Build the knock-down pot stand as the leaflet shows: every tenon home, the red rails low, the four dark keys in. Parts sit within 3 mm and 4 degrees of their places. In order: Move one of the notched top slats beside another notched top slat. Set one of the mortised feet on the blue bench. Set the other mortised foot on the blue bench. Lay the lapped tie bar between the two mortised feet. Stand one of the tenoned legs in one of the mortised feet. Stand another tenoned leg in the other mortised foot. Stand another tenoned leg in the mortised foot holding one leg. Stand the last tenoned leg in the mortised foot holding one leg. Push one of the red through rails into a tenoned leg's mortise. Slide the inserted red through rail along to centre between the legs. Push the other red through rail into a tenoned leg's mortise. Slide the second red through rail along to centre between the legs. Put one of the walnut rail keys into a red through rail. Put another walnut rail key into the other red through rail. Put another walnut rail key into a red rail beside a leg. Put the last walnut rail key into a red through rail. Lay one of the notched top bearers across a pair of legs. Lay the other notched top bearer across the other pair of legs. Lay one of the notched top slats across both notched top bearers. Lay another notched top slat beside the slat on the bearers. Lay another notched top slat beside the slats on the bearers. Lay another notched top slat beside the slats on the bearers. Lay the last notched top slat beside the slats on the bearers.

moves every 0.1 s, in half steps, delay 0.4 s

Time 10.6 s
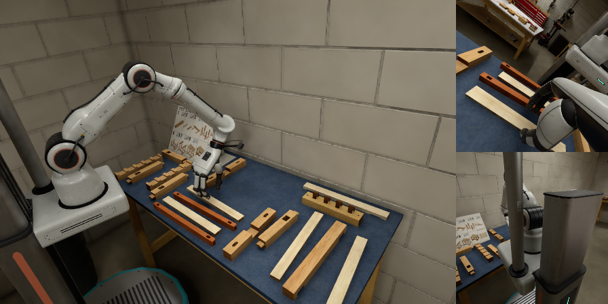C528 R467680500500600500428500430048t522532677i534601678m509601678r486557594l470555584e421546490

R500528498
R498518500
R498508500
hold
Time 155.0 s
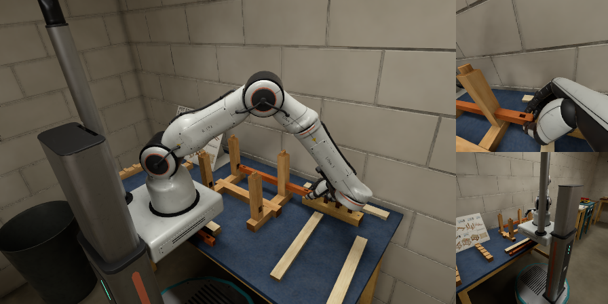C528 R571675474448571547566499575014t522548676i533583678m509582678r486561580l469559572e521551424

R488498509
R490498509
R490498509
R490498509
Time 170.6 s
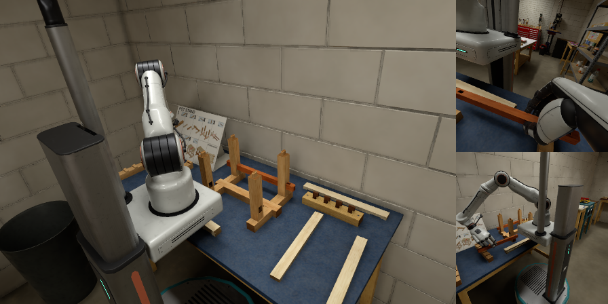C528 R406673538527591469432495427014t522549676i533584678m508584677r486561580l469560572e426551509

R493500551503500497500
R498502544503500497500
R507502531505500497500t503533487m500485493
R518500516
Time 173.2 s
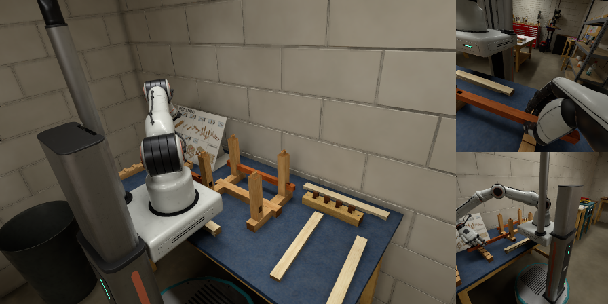C528 R409673559532589468432499427014t522549676i533584678m509584677r486561580l469560572e427569517

R501498496
R504498493
R508498492
R510498489
R510498489
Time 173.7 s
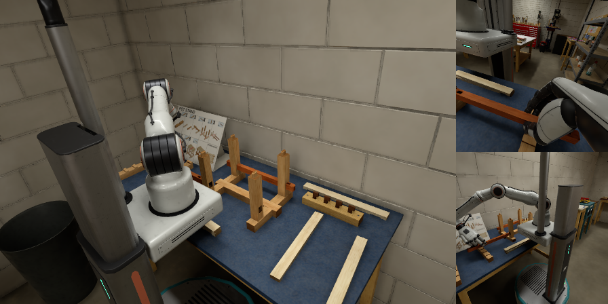C528 R408673558532589468432499427014t522549676i533584678m509584677r486561580l469560572e427569517

R510498489
R510498489
R508496490
R508496490
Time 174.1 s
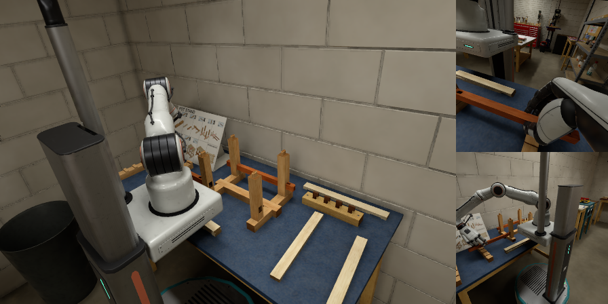C528 R410673557532589468432499427014t522549676i533584678m509584677r486561580l469560572e427567517

R506496492
R503498493
hold
hold
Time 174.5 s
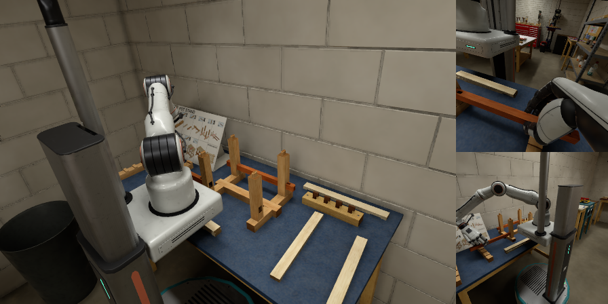C528 R412673555532589468432499427014t522549676i533584678m509584677r486561580l469560572e428565516

R503498495
R513498487
R525496476
R535496465
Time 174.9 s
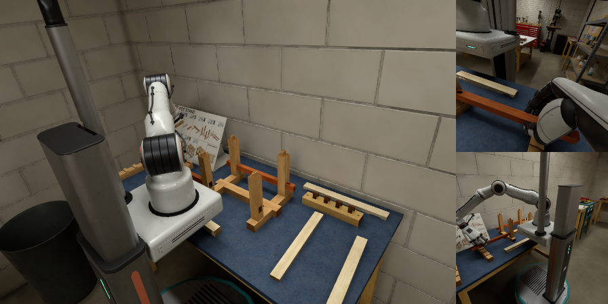C528 R413673554532589468432499427014t522549676i533584678m509584677r486561580l469560572e428564516

R539498458
R541498457
R544496459
R544496459
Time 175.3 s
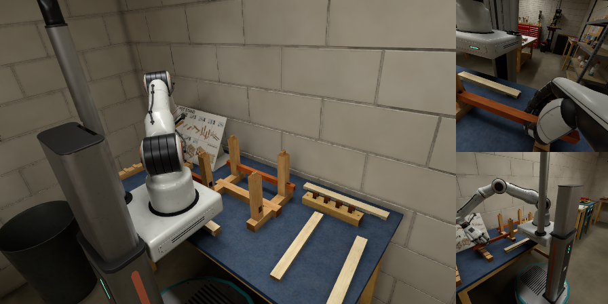C528 R416673551532589468432499427014t522549676i533584678m509584677r486561580l469560572e430561515

R543496457
R541496457
R542496459
R542498459
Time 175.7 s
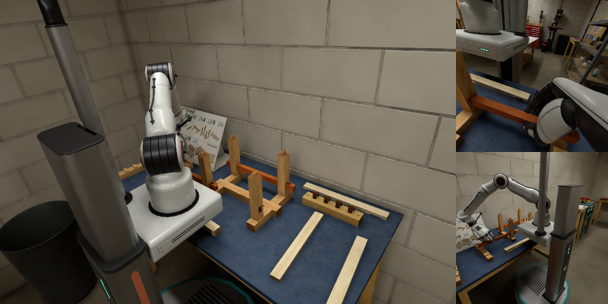C528 R425673542532590469432499427014t522549676i533584678m509584677r486561580l469560572e434553512

R543498457498502500500
R543496457
R540498460
R537498465
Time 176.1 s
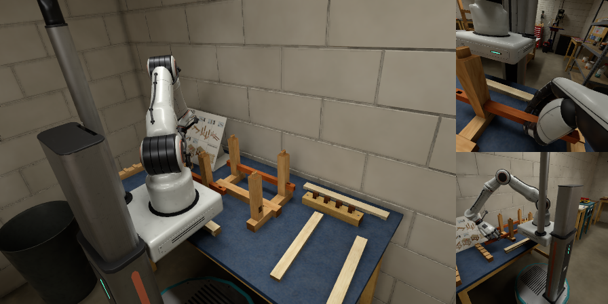C528 R435673534532590469432499427014t522549676i533584678m509584677r486561580l469560572e439546508

R531498468
R527496473
R520496479
R511498487
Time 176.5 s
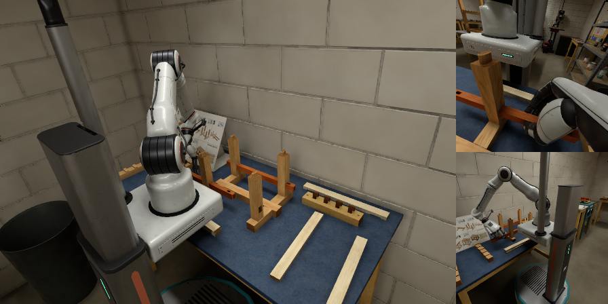C528 R444674525531590468431498428014t521549676i533584678m509584677r486561580l469560572e443541505

hold
hold
hold
hold
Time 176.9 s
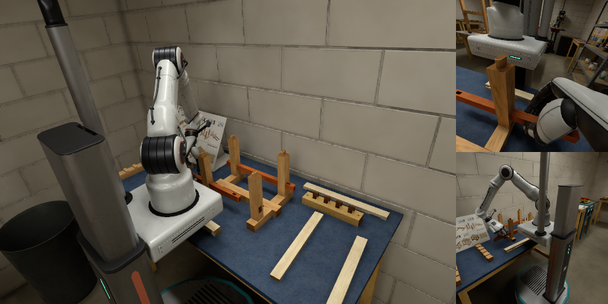C528 R449673520531590468431498428014t521549676i533584678m509584677r486561580l469560572e447539503

Rt503525491i498486495m499488495
Rt501509498i499495499m500496499
Rt500499500i500501500m500501500
Rt500499500i500501500m500501500
Rt500499499i500502499m500502499
Rt500499500i500502500m500502500
Rt500495500i500506500m500506500r500499502l500499502
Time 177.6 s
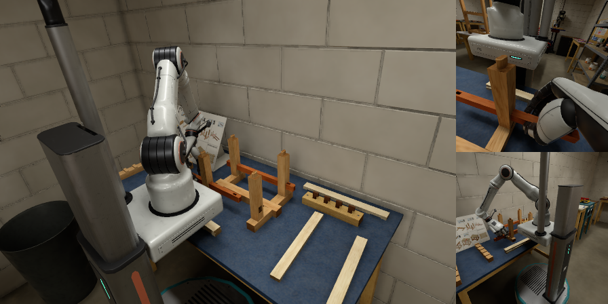C528 R449673520531589468431498428015t521548676i534584678m510584678r486561580l469560572e447539503

Rt500493500i500506500m500506500r500496505
Rt500495500r500498508l501497507
Ri500502500r500499506l501498504
Rr500500503l501498507
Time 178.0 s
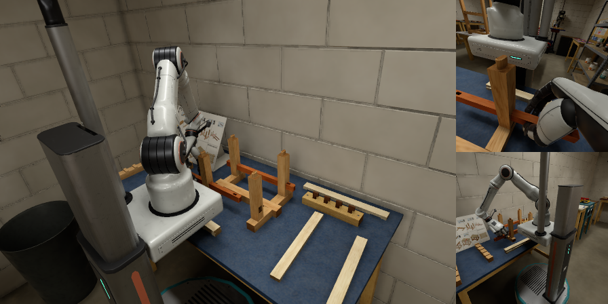C528 R449673520531589468431498428020t521546676i534587678m510587677r486561580l469560572e447539503

Rr500500503l501499506
Rr500500503l501499506
Rr500500503l500500503
Rr500500503l500500501
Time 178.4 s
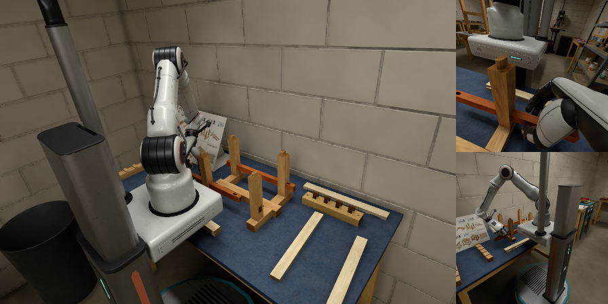C528 R449673520531589468431498428032t521540676i534592678m510593677r486558588l469557578e447539503

Rr500500503
hold
hold
R502498500
hold
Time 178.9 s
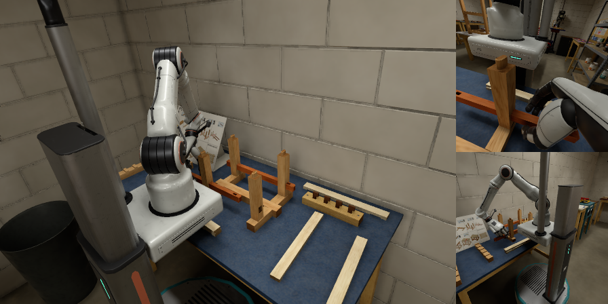C528 R449673520531589468431498428032t521540676i534593678m510593677r486557593l469555584e447539503

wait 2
R483500514497500495500
R464502531491500490500
R451504544486498485500
R448506549486498483500
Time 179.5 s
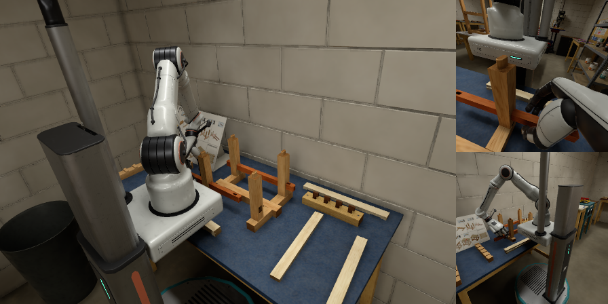C528 R449673520531589468431498428032t521540676i534593678m510593677r486557594l469555584e447539503

R448506549488498482500
R453506544488500484500
R459504536489500486500
R464504531491500488500
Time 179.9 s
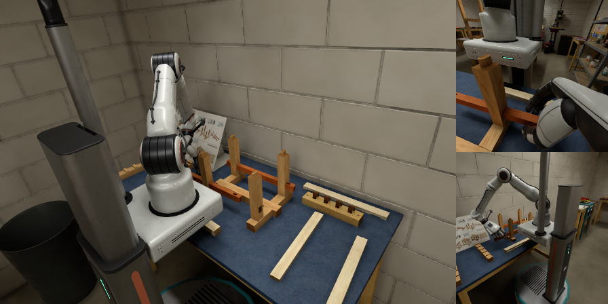C528 R443673526537585463431498427032t521540676i534593678m510593677r486557594l469555584e442545508

R473504525493498489500
R480502519494498493500
R488502509497500497500
hold
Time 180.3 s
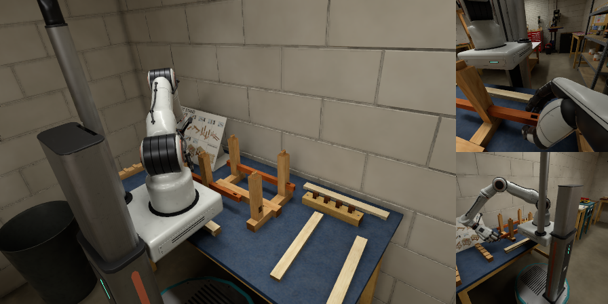C528 R433674536547576455431499427032t521540676i534593678m510593677r486557594l469555584e433560515

R501498498
hold
Rt500501500i500498500m499498500
Rt500504500i500496500m499496500
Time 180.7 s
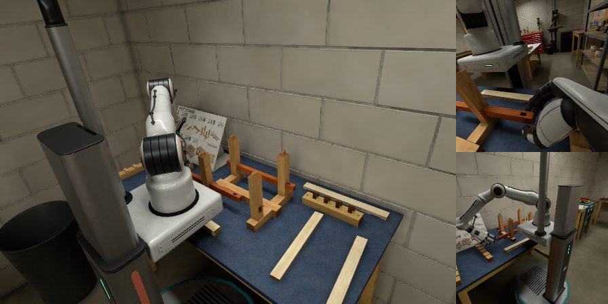C528 R428675540551571452432499427032t521540676i534593678m510593677r486557594l469555584e430569518

Ri500496500
Ri500496500m500496500
Rt500503500i500496500m500496500
Ri500496500
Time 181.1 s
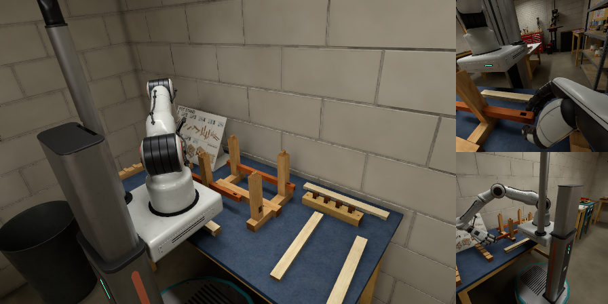C528 R428675540551571452432500427031t521540676i534592678m509592677r486557594l469555584e430569518

Rt500503500i500495500m500496500
Rt500503500i500495500m500496500
Rt500499500i500501500
Rt500501500i499499500m500501500
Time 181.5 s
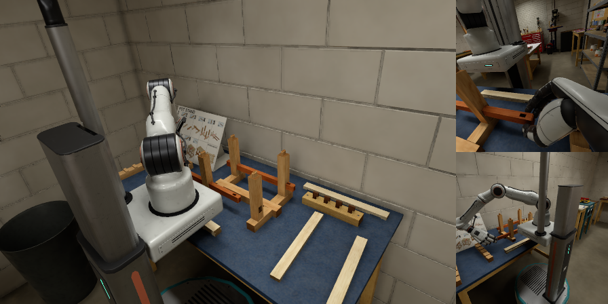C528 R428675540551571452432500427022t521544676i534587678m509587677r486557594l469555584e430569518

Rt501514496i498493498m500495498r500500498l501500498
Rt503528491i498485495m499489495r500500496l501501496
Rt504536486i497481493m499484492r500500496
Rr500500496l501501496
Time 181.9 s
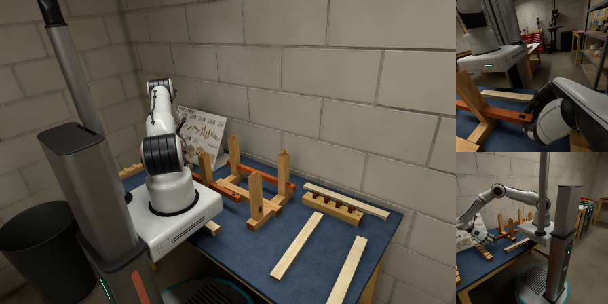C528 R428675540551571452432500427019t521544677i534584678m509583678r486557594l469555584e430569518

Rt504535486m499484492r500500496l501501497
Ri496481493m499484493r500500496l501501497
Rr500501496l500501497
R503498495
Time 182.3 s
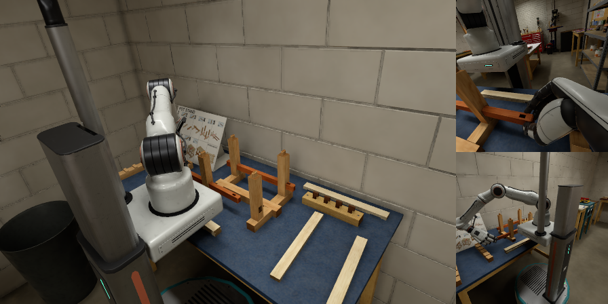C528 R428675540551571452432500427014t522548676i534583678m509583677r486557590l470556581e430569518

R514498482r499501496l500501497
R528498469502498500500
R533498464r499501497l500501497
R533498464500498500500
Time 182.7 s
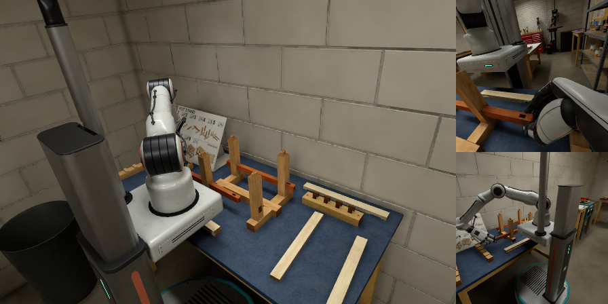C528 R429675540551571452432500427014t521548676i533583678m508583677r486558585l470558576e430569518

R528498469500498500500r500502498
R521498475
R513498485
hold
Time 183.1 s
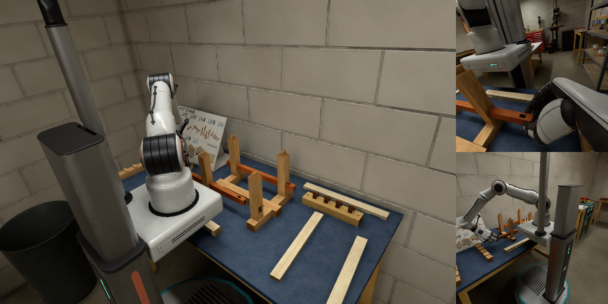C528 R434675534552571453432500426014t521548676i533583678m508583677r486559581l469559573e432563516

hold
hold
R503498495
R506498492
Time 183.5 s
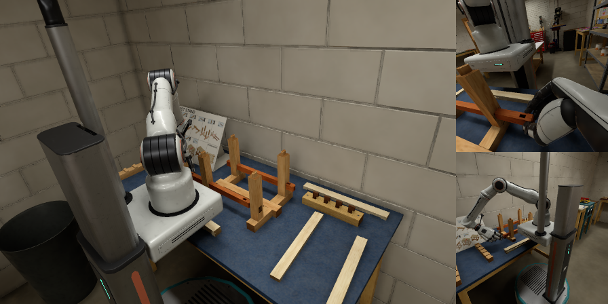C528 R438674530552571453433500426014t521548676i533583678m508583677r486560580l469559572e434559515

R508500490498498500500
R508500490t503534486r499501499
R510498489
R510498489500500502500
R510500489
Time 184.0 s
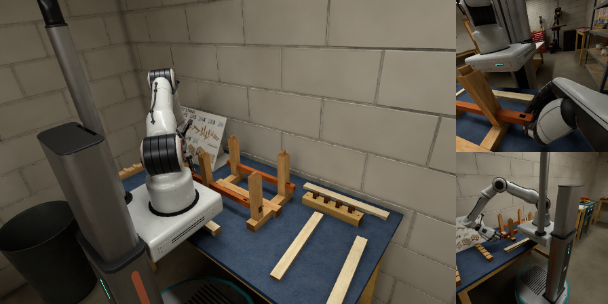C528 R439674530552571453433500426014t521548676i533583678m508583677r486560580l469559572e434559515

R508498492
R508498492
R508500490
R506498492
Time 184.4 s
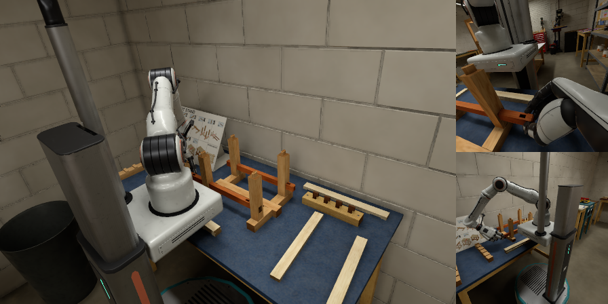C528 R441675528552571453433499425014t521548676i533583678m508583677r485561579l469559572e435558514

hold
hold
R510500489
R522500478
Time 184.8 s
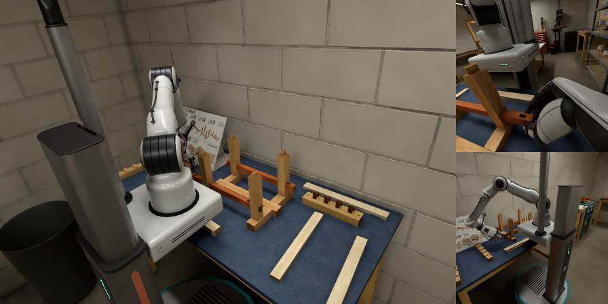C528 R442674526552571453433499425014t521548676i533583678m508583677r485561579l469559572e436557514

R530498470
R531498468500500500500
R530498468
R526498471
